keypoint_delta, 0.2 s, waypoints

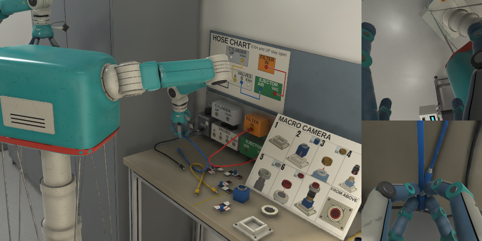R 29 746 1711, 11 99 13, -97 8 24, 13, tips 0 -12 122, 12 0 122, 0 15 123, -15 0 123. L -520 407 1671, 1 100 0, 95 0 -32, 126, tips 0 73 123, 73 0 123, 0 -73 123, -73 0 123. Camera 835, 1 37 93, 100 -3 0

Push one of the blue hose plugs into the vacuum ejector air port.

R506484512516495489545497491t500506497i490500495m500487494r513500494 L500500500
